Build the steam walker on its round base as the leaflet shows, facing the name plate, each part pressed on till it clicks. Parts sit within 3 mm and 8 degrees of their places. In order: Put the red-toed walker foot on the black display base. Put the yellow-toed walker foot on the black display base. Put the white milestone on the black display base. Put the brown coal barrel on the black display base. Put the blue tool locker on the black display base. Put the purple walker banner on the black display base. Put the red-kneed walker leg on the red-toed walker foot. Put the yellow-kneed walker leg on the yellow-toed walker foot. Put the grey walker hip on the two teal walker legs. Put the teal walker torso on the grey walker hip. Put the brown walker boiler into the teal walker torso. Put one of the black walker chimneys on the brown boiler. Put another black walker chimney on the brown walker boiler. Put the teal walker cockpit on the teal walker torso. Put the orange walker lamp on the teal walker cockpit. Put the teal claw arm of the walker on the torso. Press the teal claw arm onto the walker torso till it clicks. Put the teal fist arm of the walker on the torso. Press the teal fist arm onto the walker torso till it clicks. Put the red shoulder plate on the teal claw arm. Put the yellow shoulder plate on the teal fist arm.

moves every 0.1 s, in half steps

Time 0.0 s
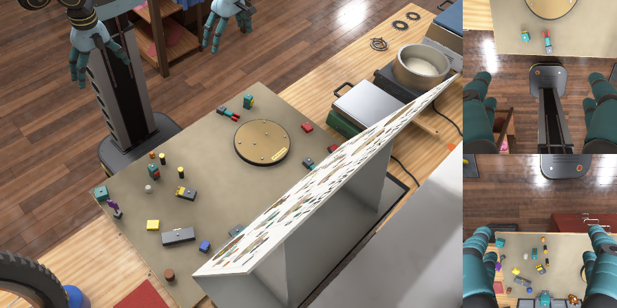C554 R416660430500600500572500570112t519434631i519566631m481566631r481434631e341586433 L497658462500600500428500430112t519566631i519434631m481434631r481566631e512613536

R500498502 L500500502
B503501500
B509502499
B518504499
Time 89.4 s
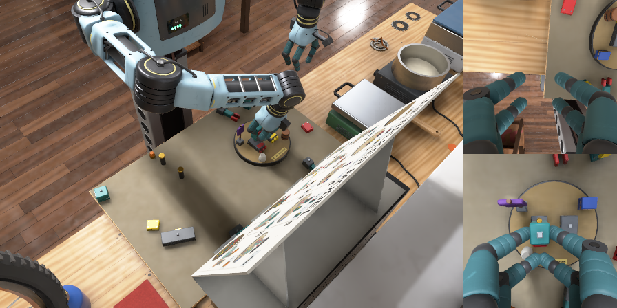C554 R522705415481596519571500570015t518484630i519515631m481505627r481495627e460632387 L551685470500600500429500430033t518525631i519475631m481475631r481525631e569627545

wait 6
R496498499
hold
hold
R494506501502502498500
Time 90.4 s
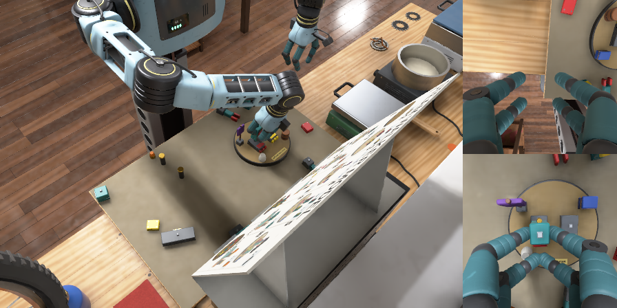C554 R522705415482597518571500570015t518484630i519515631m481505627r481495627e460632386 L551685470500600500429500430033t518525631i519475631m481475631r481525631e569627545

R494512501505504497500
R494516501
R494514499503502497500
R496512499
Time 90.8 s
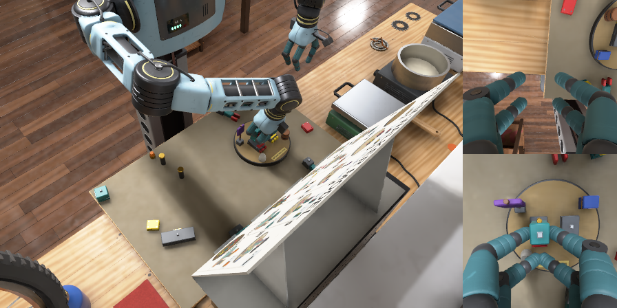C554 R522707415484596521572498569015t518484630i519516631m481505627r481495627e459633386 L551685470500600500429500430033t518525631i519475631m481475631r481525631e569627545

R496510499
R498510502
R498512502
R498514502
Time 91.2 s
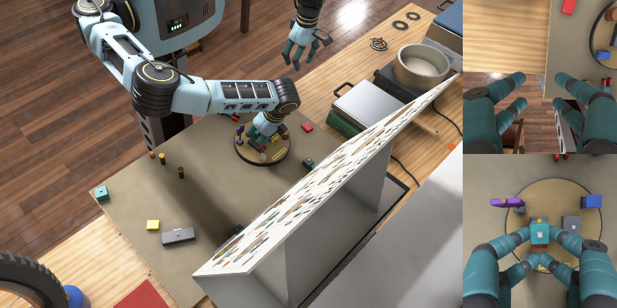C554 R522709415484596521572497569015t518484630i519516631m481505627r481495627e459634386 L551685470500600500429500430033t518525631i519475631m481475631r481525631e569627545

R496516499
R496520499
R496522499
R498524500
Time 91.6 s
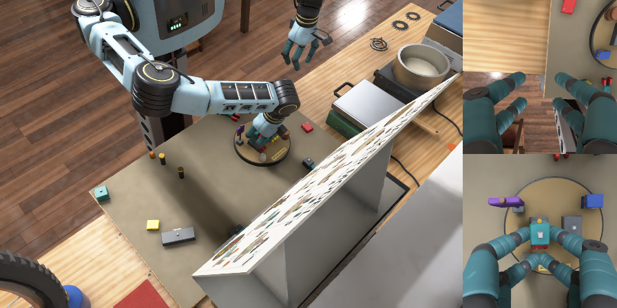C554 R522710415484596521573497569015t518485630i519516631m481505627r481495627e459635386 L551685471500600500429500430033t518525631i519475631m481475631r481525631e569627545

hold
R496524501
R496522501
R496516499
R496510499
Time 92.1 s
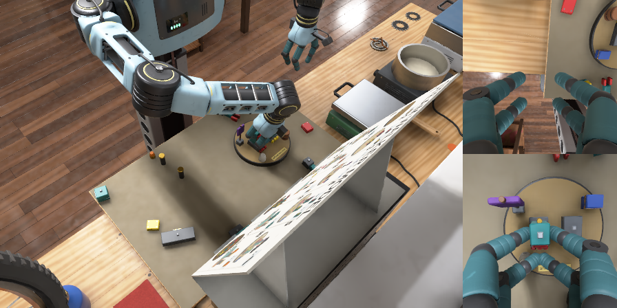C554 R522710415484596522572497569015t518485629i519515631m481505627r481495627e460635386 L551685471500600500429500430033t518525631i519475631m481475631r481525631e569627544

R496504501
R496498501
hold
hold
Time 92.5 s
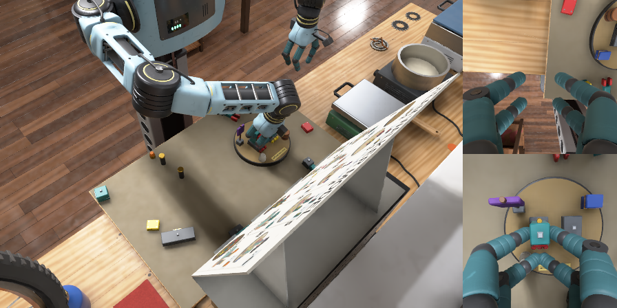C554 R522710415484596521572497569015t518485629i519516631m481505627r481495627e459635386 L551685470500600500429500430033t518525631i519475631m481475631r481525631e569627544

hold
Rt500519491i500468482m500479486r500521486 L486504499502498502500
R498498500t500507498i500488496m500492496r500508496 L472512496503494503500
R498496500t500499500i500501500m500501500r500499500 L449528488506490508500
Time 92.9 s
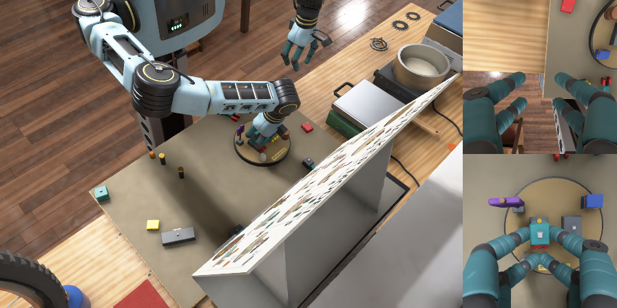C554 R522710415484596521572497569016t518484630i519516631m481505628r481495627e459635386 L550686470499600501429500429033t518525631i519475631m481475631r481525631e569627544

Rt500497500i500503500m500503500r500497500 L428540482510486510500
R496496501t500496500i500505500m500505500r500495500 L407552477511482513500
R496496501t500493501i500507500m500512502r500488502 L393558474513478515500
R496494499i500505500m500513503r500487503 L383562473513476517500
